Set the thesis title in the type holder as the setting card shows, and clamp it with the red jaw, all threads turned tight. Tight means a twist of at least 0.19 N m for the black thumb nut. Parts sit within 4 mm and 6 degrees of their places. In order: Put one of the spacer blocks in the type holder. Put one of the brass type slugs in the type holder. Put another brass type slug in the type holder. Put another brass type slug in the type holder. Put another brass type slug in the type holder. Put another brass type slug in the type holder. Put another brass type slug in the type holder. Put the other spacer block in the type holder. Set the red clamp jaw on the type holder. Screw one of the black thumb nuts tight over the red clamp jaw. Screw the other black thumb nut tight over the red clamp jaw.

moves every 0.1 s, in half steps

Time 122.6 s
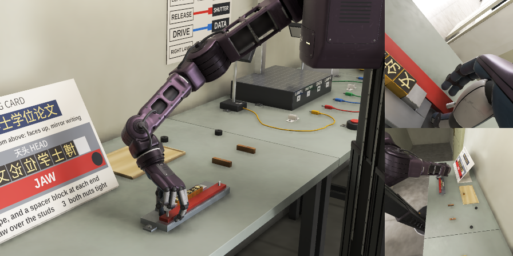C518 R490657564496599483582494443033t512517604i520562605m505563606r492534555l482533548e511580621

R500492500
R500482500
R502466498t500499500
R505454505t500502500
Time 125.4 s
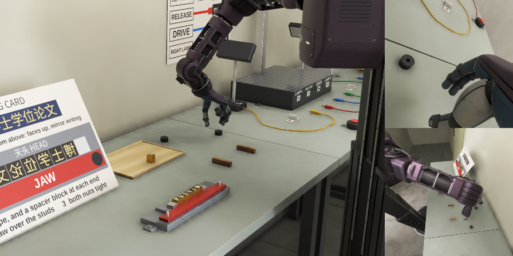C518 R521647708502600498588500548037t513514605i520564605m505563606r492533555l482533550e538550699

R521518608504452503500
R517518587504460503500
R512516564504470503500e525510507
R508516542504478503500e520514504
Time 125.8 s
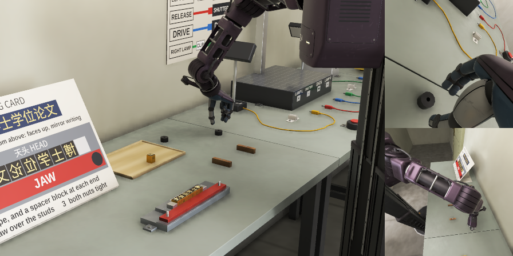C518 R525650725501600499573500569037t513514605i520564605m505563606r492533555l482533550e544551702

R505514524502488502500e510516502
R500510510502494500500e500510498
R500504502
hold
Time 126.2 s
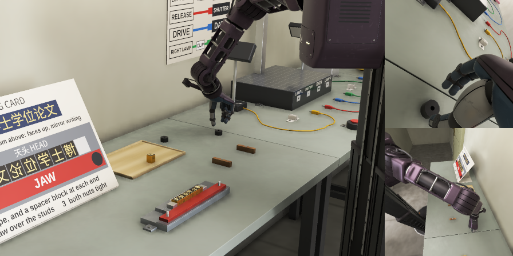C518 R525652727500600500570500572037t513514605i520564605m505563606r492533555l482533550e545553702

R500500498
hold
hold
R501510496
R501520496500500502500
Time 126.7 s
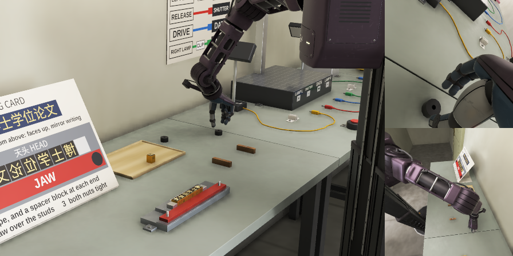C518 R525654727500600500570500572037t513514605i520564605m505563606r492533555l482533550e545553701

R501526496
R499526496
R500522498498502500500
R500518498t499506499i500494500m500494499
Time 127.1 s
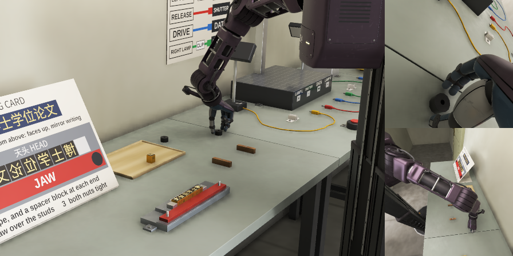C518 R525659727500600499570501571037t513514605i520564605m505563606r492533555l482533550e542557699

R500510498500500500500i500490500
R499506496t500505500i500495500m500495500
Rt500504500i500495500m500496500
Rt500503500m500496500
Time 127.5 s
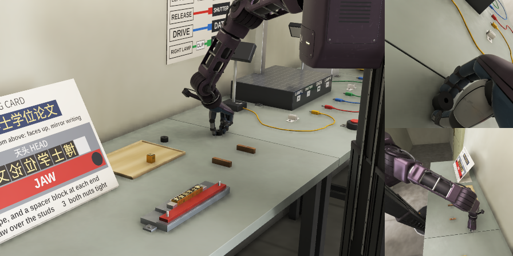C518 R525660727500600499570501571022t513521604i520555605m505556605r492533555l482533550e542559698

Rt500504500
Rt500506499i500497499m500498499
Rt502519494i499490497m500492497r500500498l500500498
Rt504530487i498485494m499486493
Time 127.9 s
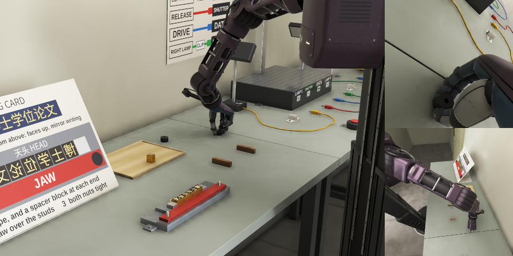C518 R525660727500600499570501571017t513524604i520553605m505554605r492533554l482533549e542559698

Rt503528488r500500497l500500498
R500494500t502522492i498487496m500488495l500500498
R500486498t501515495i498491497m501491497r500500498
R500472498t501514496i498492498m501492498r500500498l501500498
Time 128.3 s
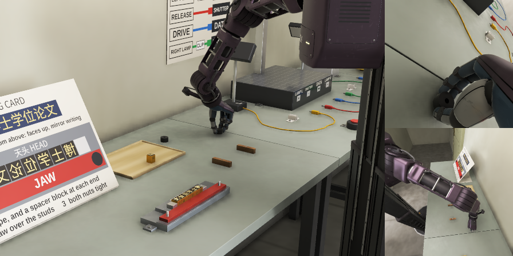C518 R525659727500600500570501571017t512524604i520553605m505554605r492533552l482533547e542558699

R500458498t501511497i499494498m500494498r500500498
R500448488t501509498i499495499m500495499r500500498l500500498
R501444465t501507498i499496499m499496499r500500498l500500498
R499450434t501508498
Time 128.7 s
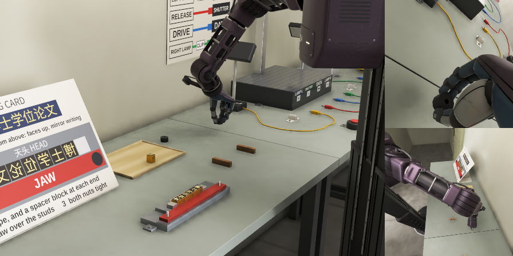C518 R525648723499600500570501571018t512523604i520553605m505554605r492533549l482533545e547551703

R499460404m500495498r499501499l500501498
R497472383500498498500t502510498i499495499
R495482374t502511497r500501499e472502488
R495488373500498500500i499494498m500495498r500501499l500501499e457506481
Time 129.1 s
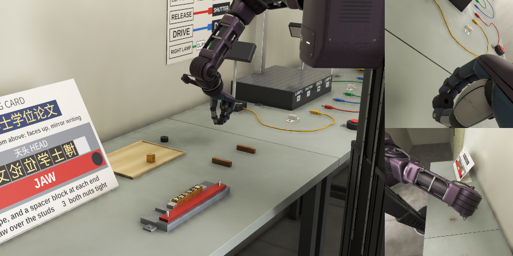C518 R524643700500600500569500572018t513523604i520553606m506554605r492534548l482534543e546549703

R497490373t501510497e438502471
R497492373e424502460
R497494373498498498500e413500448
R497496371t501512497m499494498r500501499e411510435
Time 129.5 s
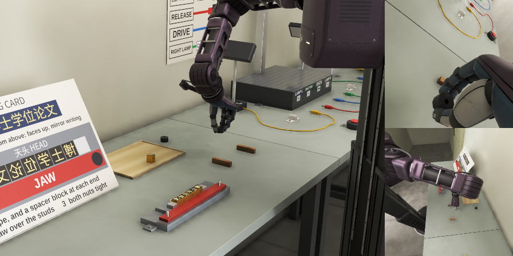C518 R523642674499600500568501573018t513523604i520553605m505554605r492535547l482535543e532549695

R497498371t501514496e409510423
R497500373i499494498m500494497e405502405
R497500373500498500500e410504392
R497502373e419502384
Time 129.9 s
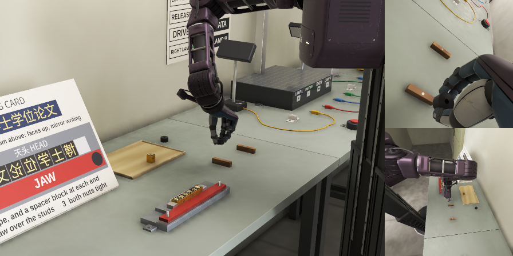C518 R522642648499600500567500574017t513523604i520553605m505554605r492536547l482535542e512551677

R499504373t501514496i499493498m500493498e439514388
R497508375498498500500t501516496e450514382
R499512375t501516495m499492497e463518380
R499514385t501515496e477520393
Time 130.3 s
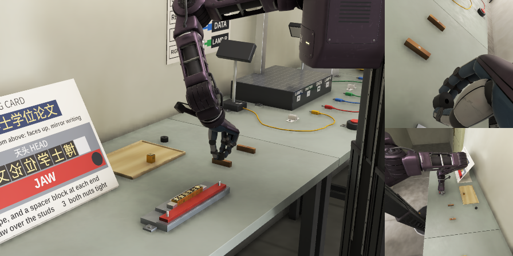C518 R521644623499600500567500575017t513524604i520553605m505554605r492536547l482535542e501553652

R500516400t501511497i499494498m500494497e490524410
R499518424t500508498i500495499m500495498e496520430
R500518449t500507498i500496499m500496498e500516449
R502516470
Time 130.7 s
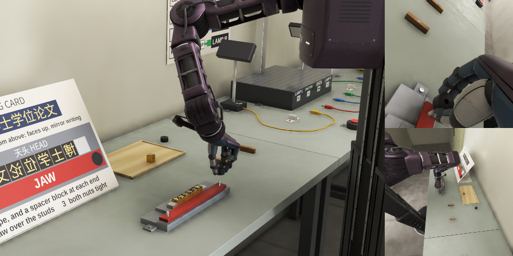C518 R520647610500600500567500574018t512523604i520553605m505554605r492536547l482535542e499558636

R501514484500498500500i499497499m500496499
Rt501509498
R500504498i499496499
Rm500495498
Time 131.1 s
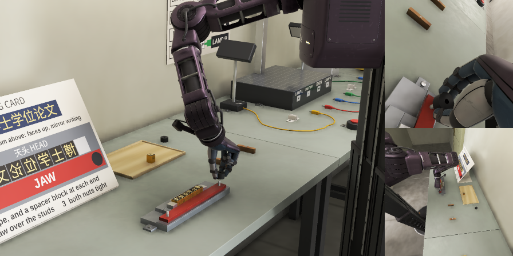C518 R520649608500600500566500575018t512523604i520553605m505554605r492536547l482535542e500559634

hold
R502498498
R502500498
R500504498
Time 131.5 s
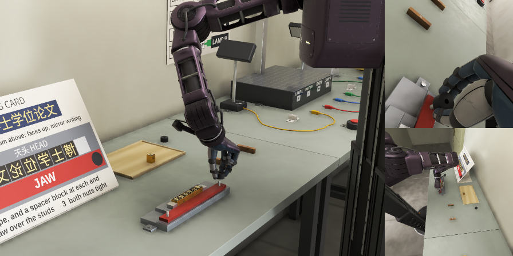C518 R520649608500600500566500575018t512523604i520553605m505554605r492536547l482535542e500560634

R500510500t501508498i499496499
R500510500
R500508500m500496498
R500506498
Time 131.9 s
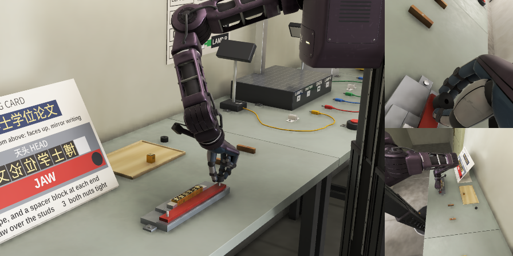C518 R520651608500600500566500575018t513523604i520553605m505554605r492536547l482535542e500561634

R502506498
R502506498
R502508498t501509498m500495499
R502508498
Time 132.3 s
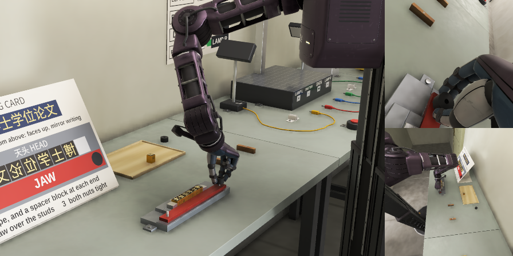C518 R520652608500600500566500575018t513523604i520553605m505554605r492536547l482535542e501562634

hold
R500502498
hold
Rt500508498m500496498
Rt500507498i500496499r500501500l500500501
Ri500497499r500500501
hold
R500498498500506500500i499496499
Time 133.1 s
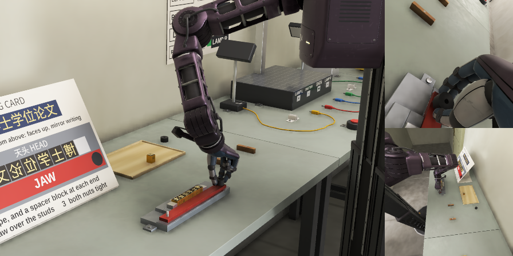C518 R520653608500600500566500575018t513523604i520553605m505554605r492536548l482535543e501563633

R502498498500534500500t501509498m500495498
R503498496500564500500t501510498i499495499
R503498496498582500500m499494498r499501499
R503498495498580500500t501508498i499496498m499495498
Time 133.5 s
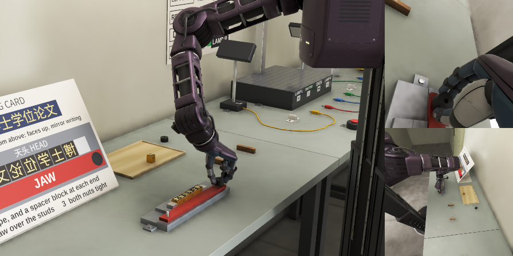C518 R520653608500600500589500545018t513524604i520553606m506554605r492536548l482535543e502564641

R514500480500550500500t500502499i500498499m500498499r501500500
R524500474500520500500t500499500i500501500m501501500r501499501
R515500507t498498499i500503500m501504500
R494500552t499499500
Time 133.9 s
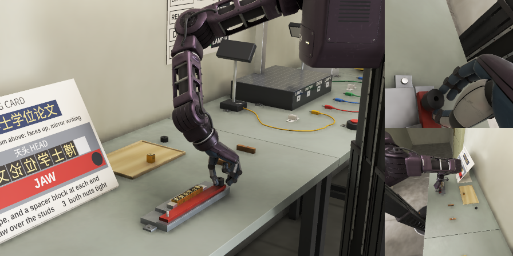C518 R522653606500600500597500524022t512520604i520554605m506555605r492535548l482535543e503565645

R473500552t501500500i500502500
R468500516
R486500460t501503500i500502500r500500502l500499502
R511500427t500501500
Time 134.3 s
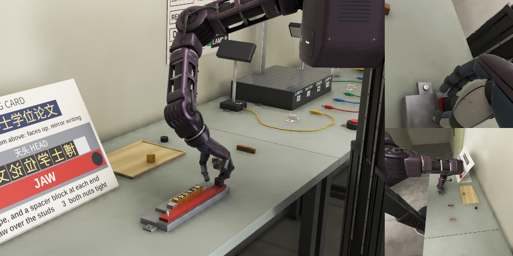C518 R518653610500600500597500525026t512520604i520557605m507560605r492535549l482535544e503564648

R530498441m499497500
R534498482m498496500r499500502l500500501
R516500540i499497500m499499500l500500502e500488531
R492502570l500500502
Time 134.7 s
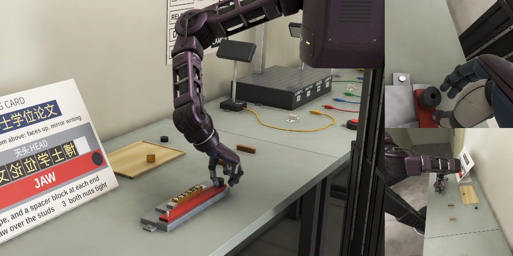C518 R522653606500600500597500525025t512520604i520558605m505557605r492535551l481534546e503565645

R473500552r500500502
R469500512t505505500m500501500l500500501
R486498456t502502500l500500501
R513500427r500500502
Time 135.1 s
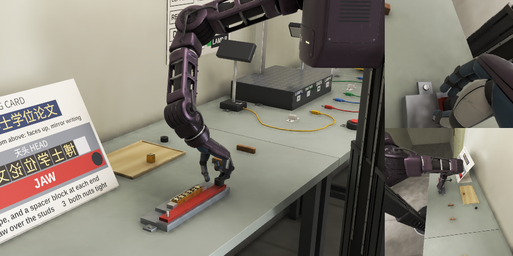C518 R518653610500600500597500525026t513521604i520557606m506561606r492535553l481534548e503564647

R530500441
R532500482m500497500l501500501
R517500538m500499500r500499501l501499502
R492500570l500500501
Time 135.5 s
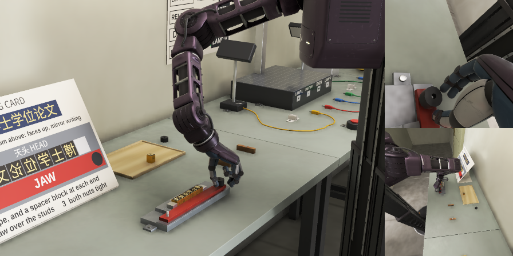C518 R522654606500600500597500525025t512521605i520558606m505558605r492535555l482534549e503565645

R473500552l500499501
R469500514
R486498458
R511498427
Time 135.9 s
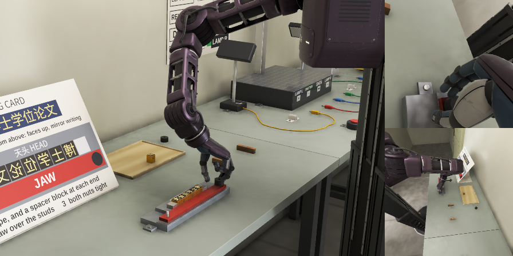C518 R517654612500600499597500525025t513520605i520557606m505558605r492534555l482533550e503564647

R530498441
R534500482
R517502538
R490500569
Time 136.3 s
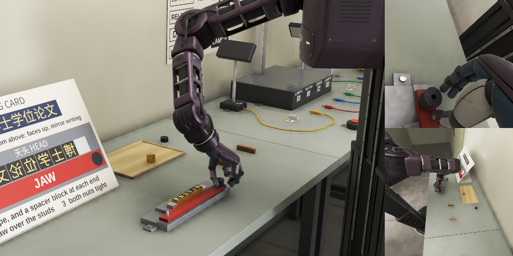C518 R522654606500600500597500525025t512520605i520558606m505558605r492534555l482533550e503565645

R471500551
R469500512
R488498457
R513498427e491508441
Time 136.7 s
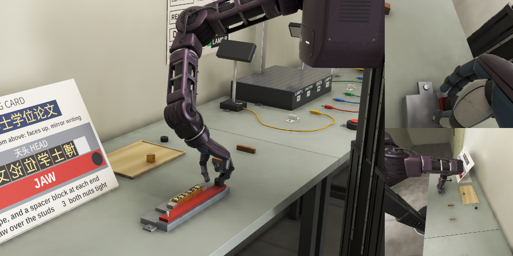C518 R518654610500600500597500525026t513521605i520557606m506561606r492534555l482533550e503564647

R530500441
R532500482
R517500538
R492500570
